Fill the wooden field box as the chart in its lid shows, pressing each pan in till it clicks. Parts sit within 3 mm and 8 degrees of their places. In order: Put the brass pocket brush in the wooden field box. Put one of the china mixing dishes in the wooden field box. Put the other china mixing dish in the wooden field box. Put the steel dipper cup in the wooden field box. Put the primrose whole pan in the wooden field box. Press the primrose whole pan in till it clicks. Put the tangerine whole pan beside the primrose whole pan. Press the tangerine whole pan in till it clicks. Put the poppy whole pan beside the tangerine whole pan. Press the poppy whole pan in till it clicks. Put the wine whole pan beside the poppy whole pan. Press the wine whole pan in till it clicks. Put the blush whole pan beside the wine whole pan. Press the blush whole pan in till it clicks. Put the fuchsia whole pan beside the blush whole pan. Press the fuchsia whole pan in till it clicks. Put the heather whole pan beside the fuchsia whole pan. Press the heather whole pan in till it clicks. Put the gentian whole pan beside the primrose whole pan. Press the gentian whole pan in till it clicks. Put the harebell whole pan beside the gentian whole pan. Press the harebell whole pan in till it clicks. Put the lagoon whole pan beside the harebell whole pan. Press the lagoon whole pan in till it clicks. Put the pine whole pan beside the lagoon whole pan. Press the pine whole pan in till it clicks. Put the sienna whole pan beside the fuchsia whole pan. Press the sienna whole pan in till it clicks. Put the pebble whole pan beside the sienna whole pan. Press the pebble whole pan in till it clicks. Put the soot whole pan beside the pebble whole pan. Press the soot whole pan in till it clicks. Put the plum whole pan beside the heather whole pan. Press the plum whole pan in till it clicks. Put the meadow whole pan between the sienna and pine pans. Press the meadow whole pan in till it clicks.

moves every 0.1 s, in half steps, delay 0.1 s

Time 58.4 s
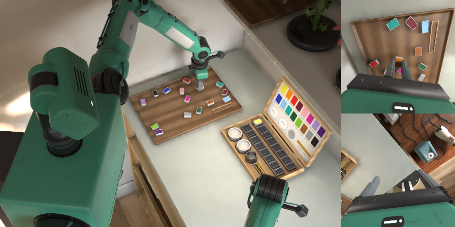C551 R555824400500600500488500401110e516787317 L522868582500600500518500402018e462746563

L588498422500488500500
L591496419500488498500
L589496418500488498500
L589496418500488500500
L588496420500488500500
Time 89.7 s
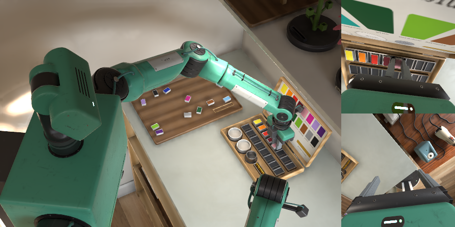C551 R555824400500600500488500401110e516787318 L589876512500600500543500410018e508780533

hold
L498500498500500500510
L498500498500500500504
hold
L496498499
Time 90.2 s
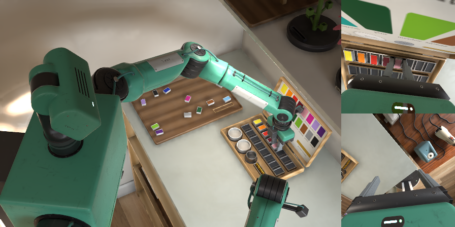C551 R555824400500600500488500401110e516787318 L589876512500600500543500410022e508780533

L496492497
L498482498
L502478492
L506486479
L507498475
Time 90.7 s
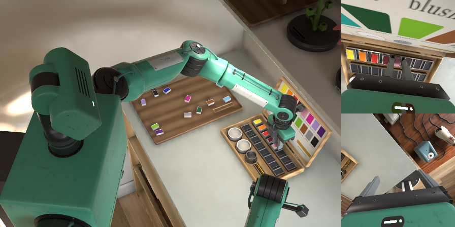C551 R555824400500600500488500401110e516787318 L590874510500600500543500410022e508779533

L503504484
L499520496
L496542499
L496552499
hold
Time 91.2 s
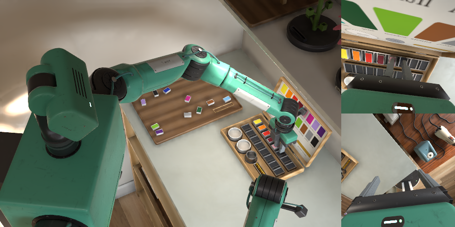C551 R554823400500600500488500401110e516787318 L591875508501600501543501410023e510781530

L496552501
hold
L494552501
L494532501
L496494501e490490516
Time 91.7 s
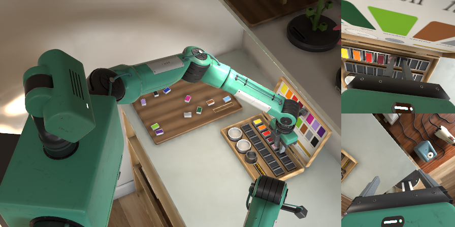C551 R555824400500600500488500401110e516787318 L591875508499600502543503410023e511782529

L491470504e486478526
L484458509496498497500e482476529
L470464514498494498500
L461480520498492498500
L455494531500490498500
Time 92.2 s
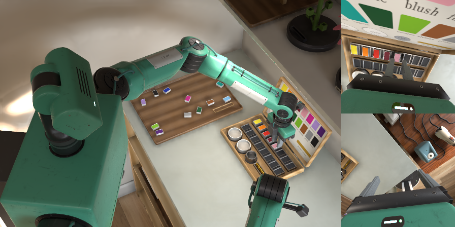C551 R555824400500600500488500401110e516787317 L586869511500600500546500411022e505776538

L448500542500486500500
L436502554500484502500
L423498564500482500500
L412498569500478500500
L407496573498476500500
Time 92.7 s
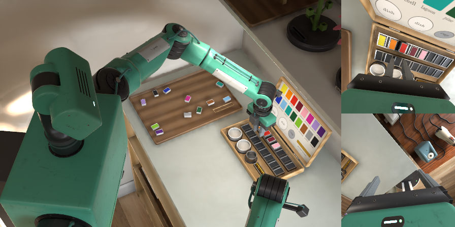C551 R555824401500600500488500401110e516787318 L567869527500600501560501420022e489770551

L405498574498476500500
L407500574500478500500
L405500574500478502500
L405500574500476502500
L404498576500476500500
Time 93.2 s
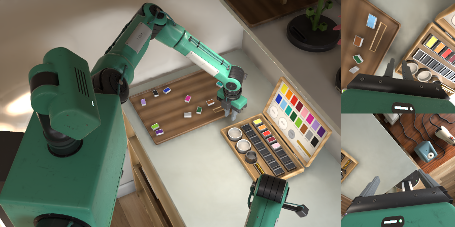C551 R555824400500600500488500401110e516787317 L542869548500600500576500435022e470756561

L407498574500476500500
L407498574500478500500
L407500574500478500500
L410500571500478502500
L417498566500478502500
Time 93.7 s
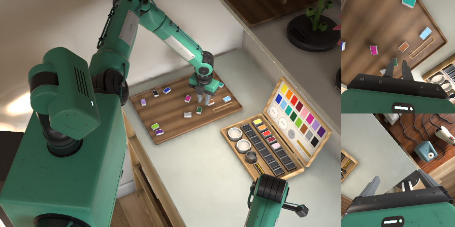C551 R555824400500600500488500401110e516787317 L517869568500600500588500453022e459742564

L432502553500484500500
L451510537500488500500
L469514520500492500500
L488514508
L496510499
